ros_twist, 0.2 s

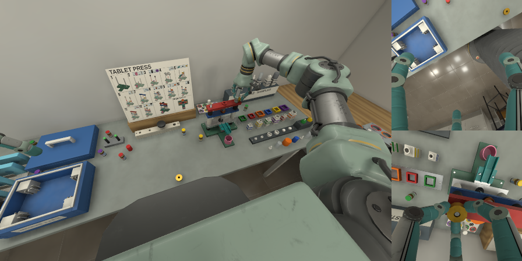R 589 -435 228, 0 0 -100, 30 95 0, 27, tips 0 -20 146, 18 11 146, -20 9 146. L 328 328 451, 0 0 -100, 0 -100 0, 142, tips 0 82 147, 71 -41 147, -71 -41 147. Base. Camera 98 -25 683, 59 -20 -78, -31 -95 0

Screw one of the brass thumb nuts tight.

right_twist: {linear: {x: 0.000, y: 0.000, z: 0.000}, angular: {x: -0.01, y: 0.00, z: -2.14}}
right_gripper: {position: 0.012}
right_thumb: {thumb_x: 0.000, thumb_y: 0.000, thumb_z: 0.000}
right_index: {index_x: 0.000, index_y: 0.000, index_z: 0.000}
right_middle: {middle_x: 0.000, middle_y: 0.000, middle_z: 0.000}
left_twist: {linear: {x: 0.000, y: 0.000, z: 0.000}, angular: {x: 0.00, y: 0.00, z: 0.00}}
left_gripper: {position: 0.142}
left_thumb: {thumb_x: 0.000, thumb_y: 0.000, thumb_z: 0.000}
left_index: {index_x: 0.000, index_y: 0.000, index_z: 0.000}
left_middle: {middle_x: 0.000, middle_y: 0.000, middle_z: 0.000}
cmd_vel: {linear: {x: 0.000, y: 0.000}, angular: {z: 0.00}}
